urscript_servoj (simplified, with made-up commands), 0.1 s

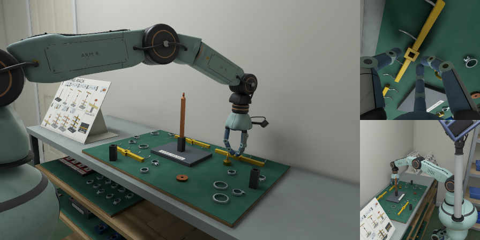R joints 19 63 43 3 67 161, 632 -229 47, 0 0 -100, -100 2 0, 30, tips 0 -48 146, 9 5 147, -10 6 148. Torso joints 271. Base. Camera -156 -604 356, 75 62 -23, 64 -76 4
servoj([0.3372, 1.1056, 0.7433, 0.0517, 1.1612, 2.8095])
rq_move(200)
set_thumb([0.000, -0.048, 0.146])
set_index([0.009, 0.005, 0.147])
set_middle([-0.010, 0.006, 0.148])
set_torso([0.271])
set_base([0.000, 0.000, 0.0000])

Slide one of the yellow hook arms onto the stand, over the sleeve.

servoj([0.3393, 1.1224, 0.7583, 0.0583, 1.1231, 2.7944])
rq_move(206)
set_thumb([0.000, -0.049, 0.147])
set_index([0.007, 0.004, 0.147])
set_middle([-0.007, 0.004, 0.147])
